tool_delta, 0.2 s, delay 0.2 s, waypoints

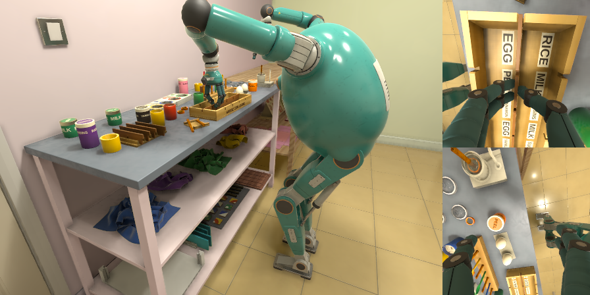R 254 124 1532, 1 100 0, 79 0 -61, 126, tips 0 -75 146, 12 74 147, -12 74 147. L -35 284 1103, 6 100 -1, -85 5 52, 1, tips 0 10 145, 12 -9 147, -12 -9 147. Base. Camera 1167, -1 41 91, 100 3 0

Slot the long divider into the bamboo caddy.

R500500500500500499500t500500500i500500500m500500500 L500500503500499500505t500503500i500497500m500496500 B500500500
